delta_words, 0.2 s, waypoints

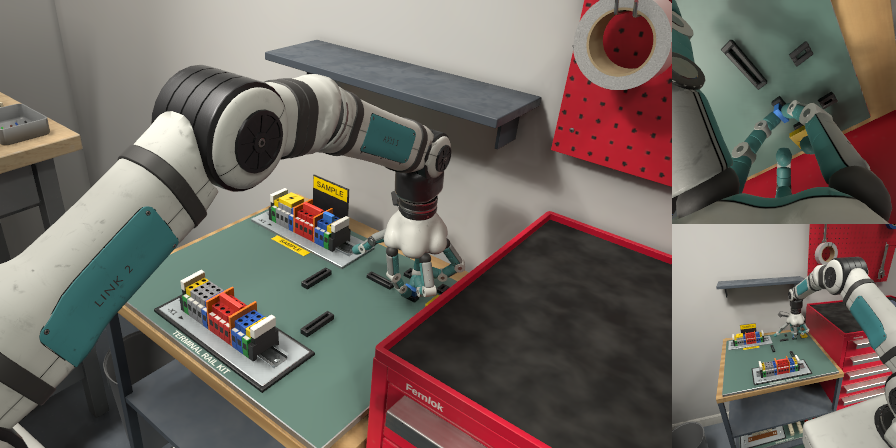R 148 611 845, 5 100 5, 74 0 -67, 102, tips 0 -123 124, 8 -3 147, 16 22 108, -16 22 108, -12 -3 149. Base. Camera 650, 1 50 86, 100 -3 0

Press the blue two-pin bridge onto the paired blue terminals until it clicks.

R left 4 up 17 near 2 open 1t500498498i493501496m500500500r500500500l507501497 B500500500
